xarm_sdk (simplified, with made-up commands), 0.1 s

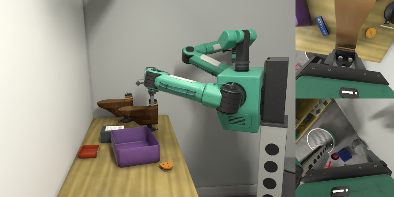R 172 -552 1141, 0 0 -100, 0 -100 0, 110. L 640 -113 971, 0 0 -100, 47 -88 0, 55. Base. Camera -156 1554 1469, 43 -87 -24, -90 -44 -4
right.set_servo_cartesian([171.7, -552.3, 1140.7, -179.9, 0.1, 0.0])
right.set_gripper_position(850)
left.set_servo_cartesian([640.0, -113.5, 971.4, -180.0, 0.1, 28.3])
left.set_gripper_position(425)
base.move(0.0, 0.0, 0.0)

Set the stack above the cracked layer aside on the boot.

right.set_servo_cartesian([171.7, -552.3, 1140.8, -179.9, 0.1, 0.0])
left.set_servo_cartesian([640.6, -113.9, 988.3, -180.0, 0.1, 28.4])
left.set_gripper_position(348)
